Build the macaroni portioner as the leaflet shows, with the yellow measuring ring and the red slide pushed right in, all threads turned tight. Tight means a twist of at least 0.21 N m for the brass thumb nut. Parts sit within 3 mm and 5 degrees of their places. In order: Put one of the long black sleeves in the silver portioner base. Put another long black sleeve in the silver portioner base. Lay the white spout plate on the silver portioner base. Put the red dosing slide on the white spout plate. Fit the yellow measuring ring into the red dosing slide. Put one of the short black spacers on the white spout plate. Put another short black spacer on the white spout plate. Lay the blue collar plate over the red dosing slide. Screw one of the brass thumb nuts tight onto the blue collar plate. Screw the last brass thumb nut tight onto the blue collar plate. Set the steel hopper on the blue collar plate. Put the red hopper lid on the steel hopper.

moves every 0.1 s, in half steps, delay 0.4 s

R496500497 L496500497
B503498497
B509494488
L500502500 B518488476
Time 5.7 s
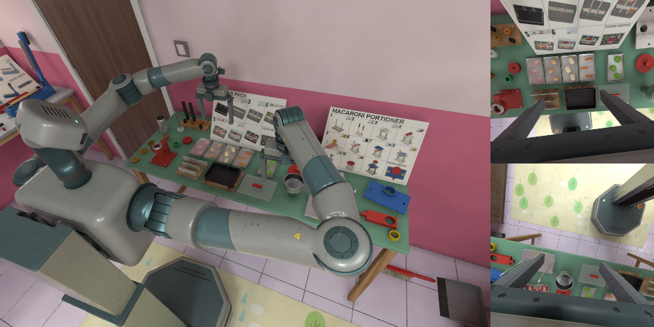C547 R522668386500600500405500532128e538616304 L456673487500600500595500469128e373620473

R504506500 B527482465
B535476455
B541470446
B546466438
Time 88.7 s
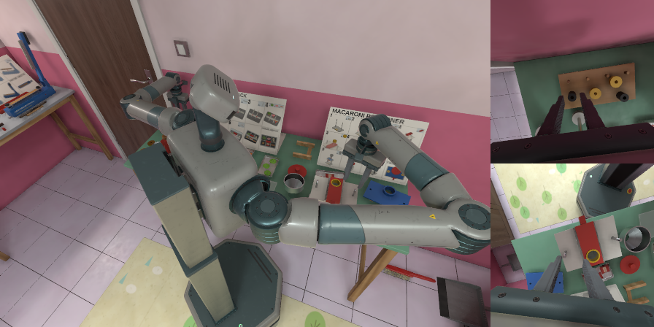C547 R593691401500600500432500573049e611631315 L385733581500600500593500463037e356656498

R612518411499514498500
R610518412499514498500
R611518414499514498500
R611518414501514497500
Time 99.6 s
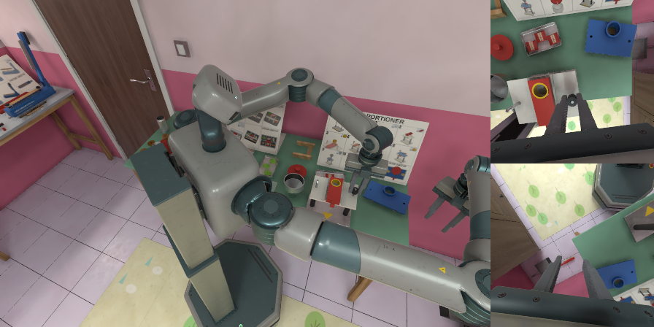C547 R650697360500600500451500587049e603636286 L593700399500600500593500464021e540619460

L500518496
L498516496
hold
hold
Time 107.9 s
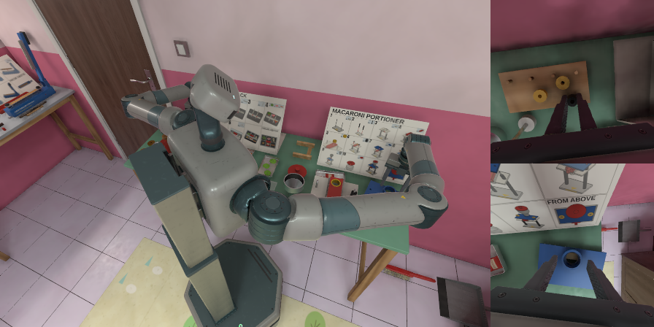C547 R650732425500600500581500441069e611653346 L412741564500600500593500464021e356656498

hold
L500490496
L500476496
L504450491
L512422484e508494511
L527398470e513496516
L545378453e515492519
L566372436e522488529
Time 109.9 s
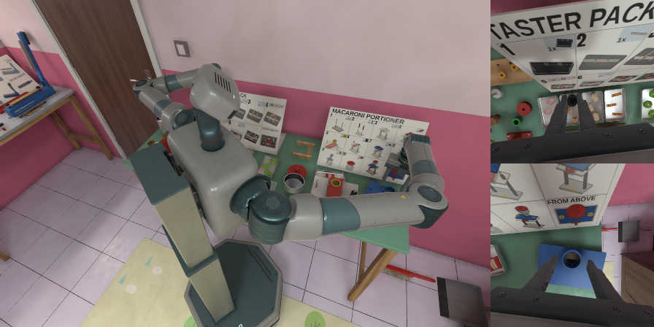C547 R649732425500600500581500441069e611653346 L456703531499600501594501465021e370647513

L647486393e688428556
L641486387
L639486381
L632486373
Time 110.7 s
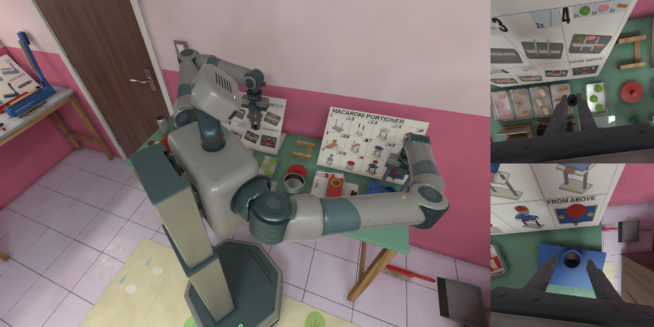C547 R650732425500600500581500441069e611653346 L502698500499600501593501465021e423624536

L603486348
L598488344
L592488340e661482419
L588488338e651482409
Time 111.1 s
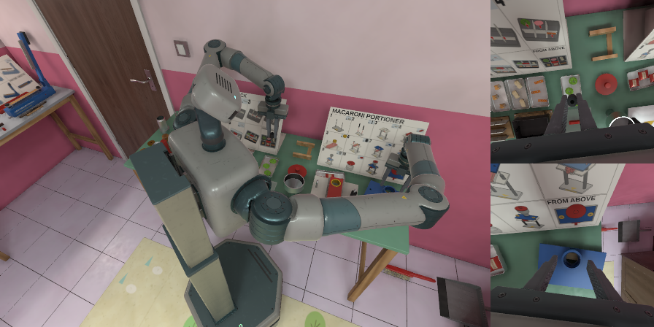C547 R650732425500600500581500441069e611653346 L521696480499600501593501464021e456615534

L584486338
L581486337
L578486336
L574490341
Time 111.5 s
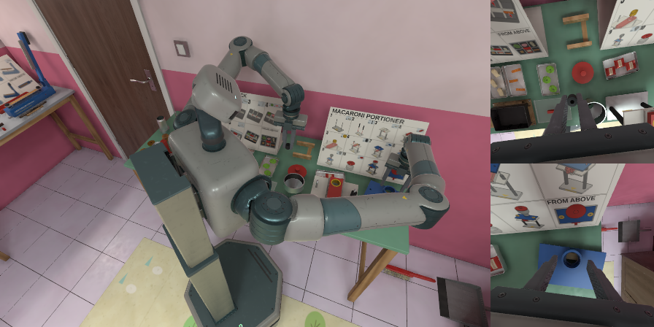C547 R650732425500600500581500441069e611653346 L537693456499600501593501464021e486610523

L567492353
L553500379
L537512412e543514445
L524518447
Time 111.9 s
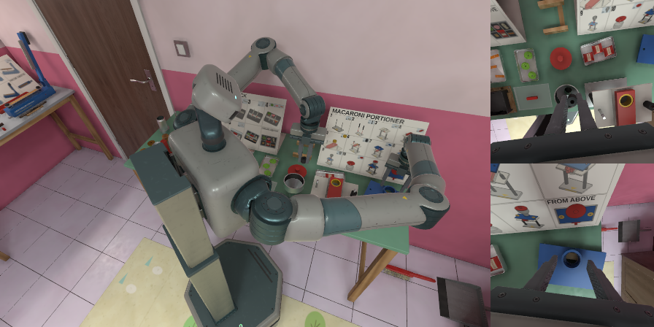C547 R650732425500600500581500441069e611653346 L550691431499600501593501464021e510606504

hold
L504508486
hold
hold
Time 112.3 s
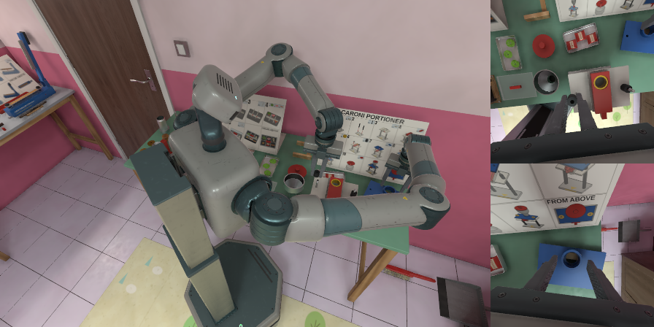C547 R650732425500600500581500441069e611653346 L559691413499600500593501464021e524605486

hold
hold
hold
hold
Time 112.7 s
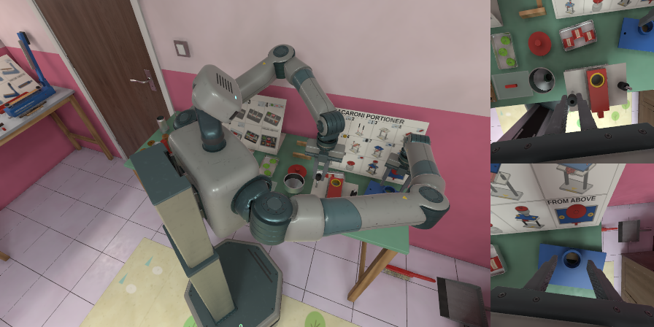C547 R649732425500600500581500441069e611653346 L560692411500600500593500464021e526606484

L499502498
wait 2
L498504496
L498510496
L498514496
L498516496
L498516496
L498516496
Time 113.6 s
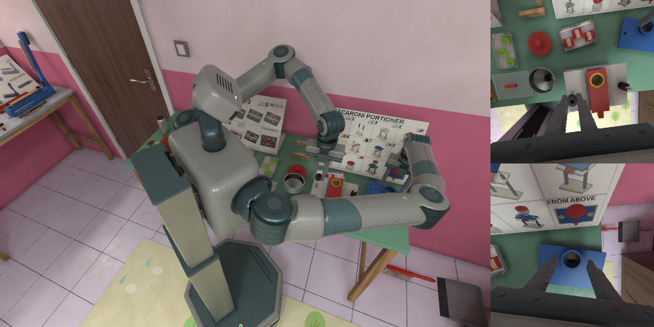C547 R650732425500600500581500441069e611653346 L560693412500600500593500464021e526606484

L498518496
L498518496
L500518496
L500516496
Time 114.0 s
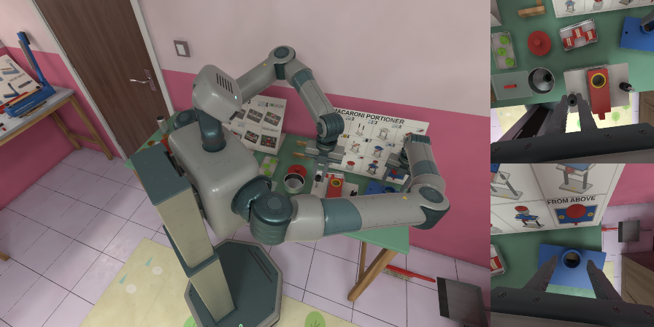C547 R650732425500600500581500441069e611653346 L560695412500600500593500464021e526607484

L500516496
L499516498
L499518498
L499518498
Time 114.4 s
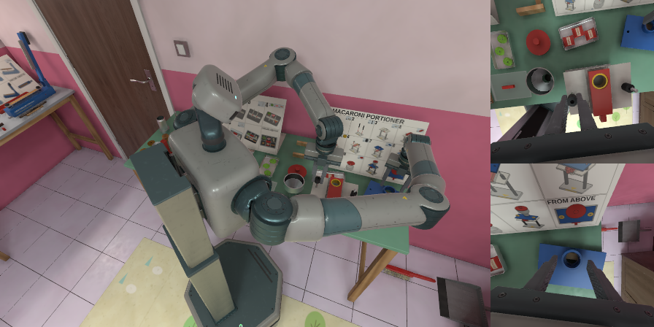C547 R650732425500600500581500441069e611653346 L560697412500600500593500464021e527609484

L498518496
L498516496
L498516496
L498516496
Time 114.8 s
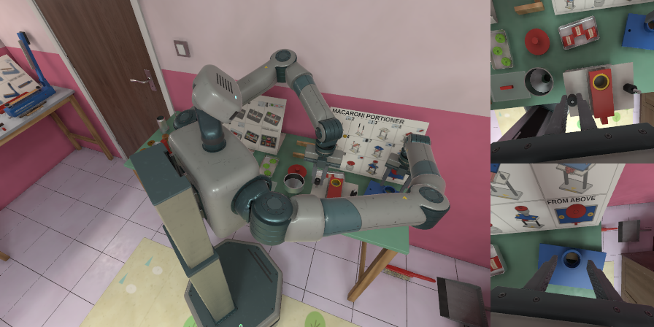C547 R650732425500600500581500441069e611653346 L560700412500600500593500464021e527611484

L498518496
L499518498
L499516498
L499512498
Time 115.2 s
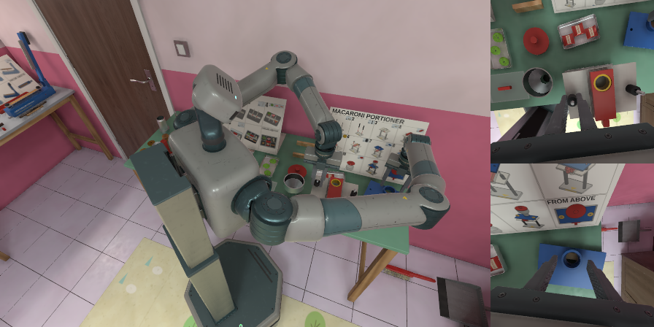C547 R650732425500600500581500441069e611653346 L560702412500600500593500464021e528612484

hold
hold
hold
R498494496 L498502496502500499523
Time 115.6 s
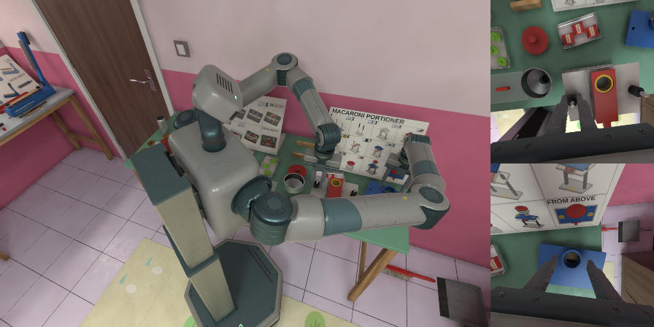C547 R650732425500600500581500441069e611653346 L560705412500600500593500464021e528614484

R498488496
R498494496
R498506496 L500498496
L500484496
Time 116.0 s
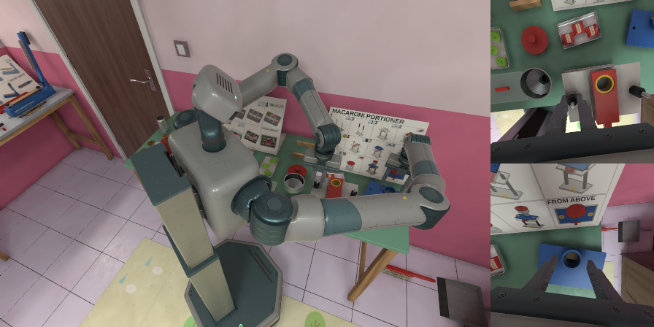C547 R650732425500600500581500441069e611653346 L560705412500600500593500464021e529614484

L499462498
L492432511
R498502496 L483412532
L463428572e427462589
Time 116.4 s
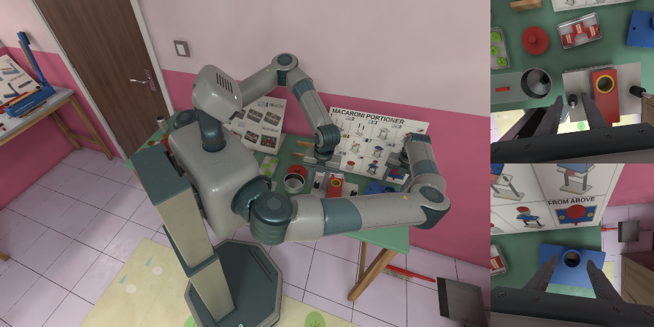C547 R649732425500600500581500441069e611652346 L560705412500600500593500464044e529614484

L445460610500502500500e404482619
L431492639e384504641
L423508649501504502500e371520645
L418514652e359528640
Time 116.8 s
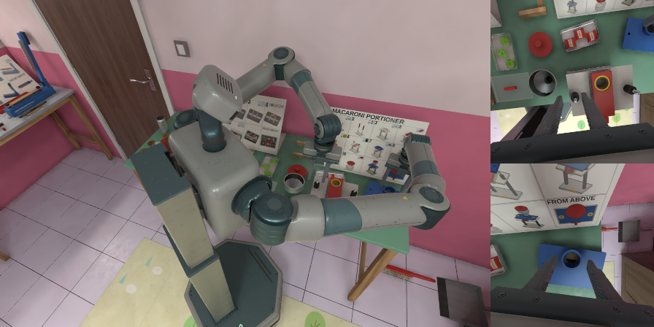C547 R650732425500600500581500441069e611653346 L558693416501600500593499464044e523607488

L415514651e348532632
L414516650501502502500e336538626
L410516647501502502500e328538611
L407516644501504502500
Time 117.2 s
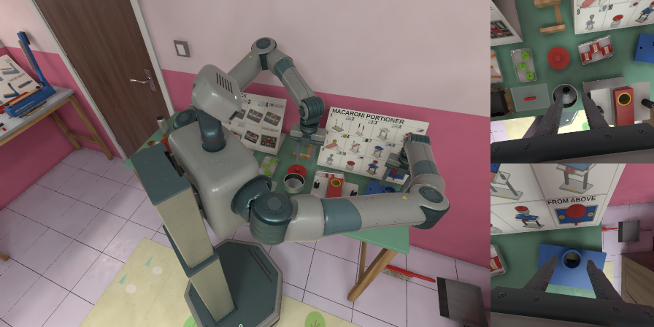C547 R649732425500600500581500441069e611653346 L548692437501600500593499463044e510606503

L402516645
L398516640
L391516637503502501500
L387516632503502501500e296550538
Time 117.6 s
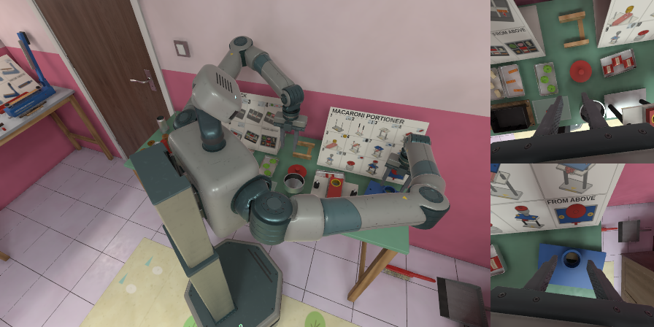C547 R650732425500600500581500441069e611653346 L534695461501600499592499462044e486609522

L382516628503504501500
L376516620
L370516614
L365516608501502502500
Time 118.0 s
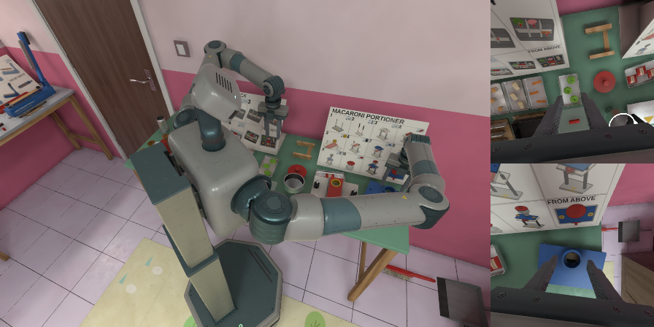C547 R649732425500600500581500441069e611653346 L517697484501600499592499460044e456616534

L358516604501502502500
L355516597501504502500
L351516595
L349516591
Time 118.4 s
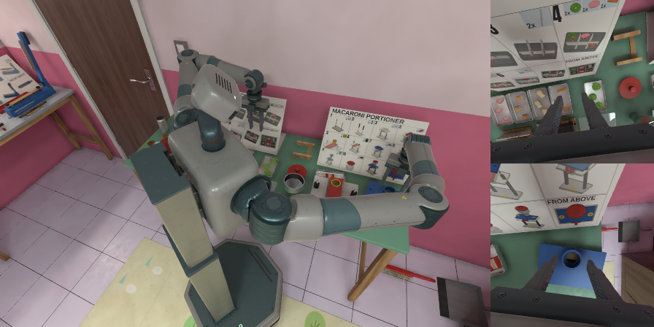C547 R649732425500600500581500441069e611653346 L498699504501600500591499459044e423624536

L346514590504502503500
L346514590e378564415
L346514590501502502500
L349514591501502502500
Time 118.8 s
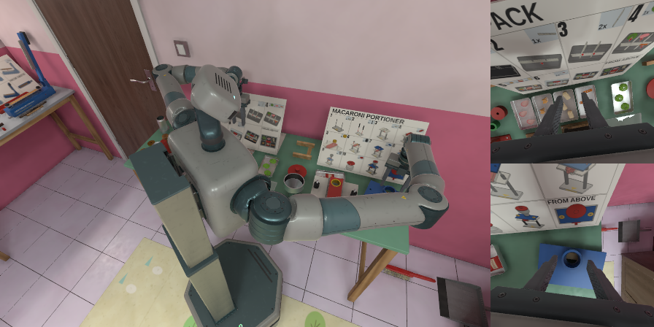C547 R649732425500600500581500441069e611653346 L472702522501600499590499457044e385639525

L351518595501504502500
L355522597e451530447
L359532602e464524458
L368552602e480514475
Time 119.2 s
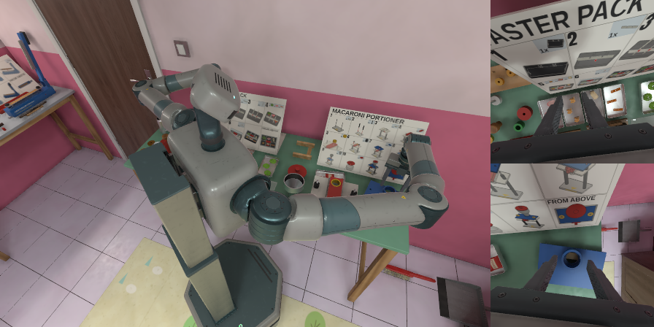C547 R649732425500600500581500441069e611653346 L450704534501600499590499456044e369647513

L376572600502502504500e492506489
L382590599e500500500
L389596598504502503500e512500514
L399592592
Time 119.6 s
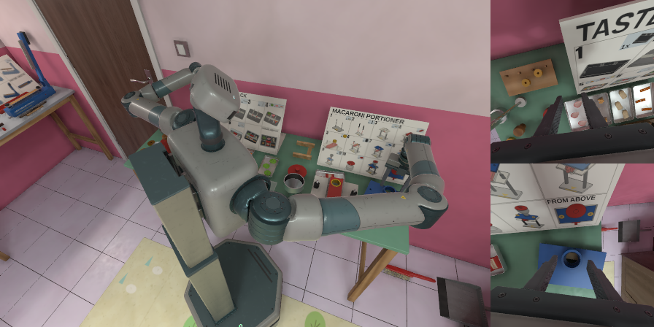C547 R649732425500600500581500441069e611653346 L425709552501600499589498454044e356655499

L412584581504502500500
L434570560
L457556539
L477534521
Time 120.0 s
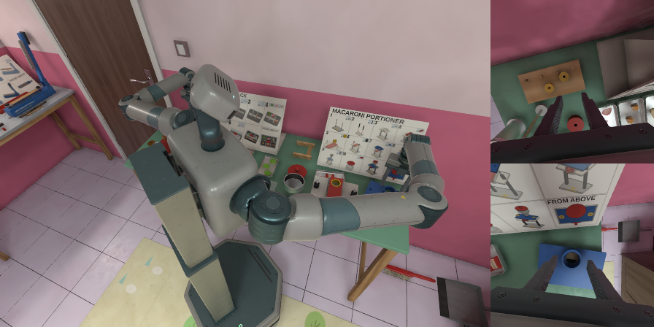C547 R650732425500600500581500441069e611653346 L409722565501600498589499454044e355656496

hold
L497506504
L500502500501500502500
hold
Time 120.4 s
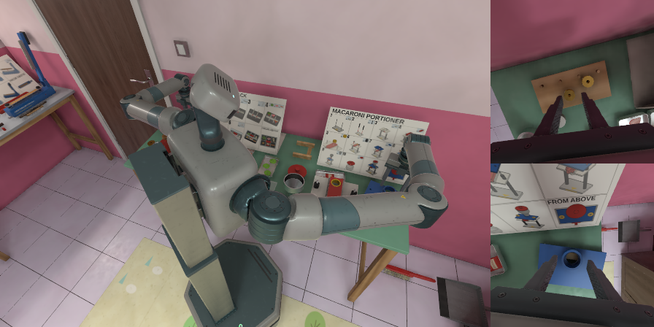C547 R649732425500600500581500441069e611653346 L399734574501600499588499453044e356656498

hold
R499514498
R497528499
R496540497
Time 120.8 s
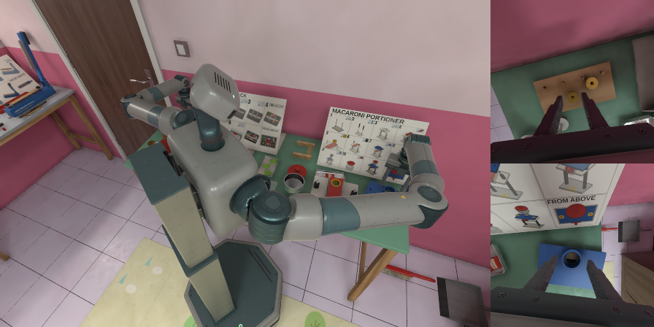C547 R650732425500600500581500441069e611653346 L398735576500600500588500453044e356656498

R496540497 L502500495
R498530496
hold
hold
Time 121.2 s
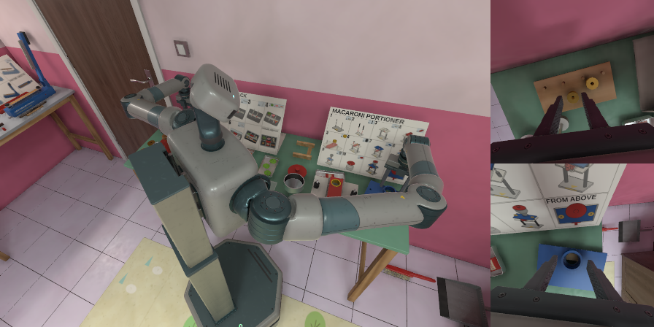C547 R650734425500600500581500441069e611654346 L398735576500600500588500453044e356655499

hold
hold
R498500496501500502460
R498500496501500502460
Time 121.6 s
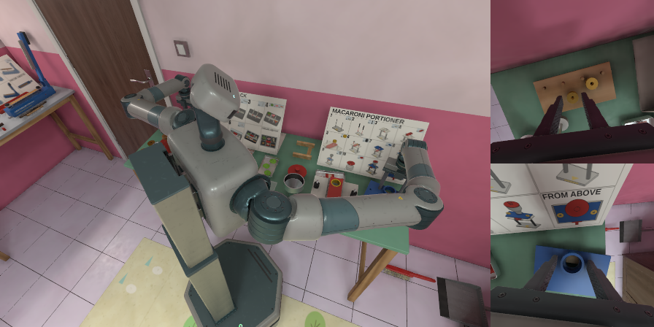C547 R649739425500600500581500441069e611656347 L398735576500600500588500453044e356655499

R498500496500500500460
R498502496500500500490
R498502496500500500490
R498500496500500500490
hold
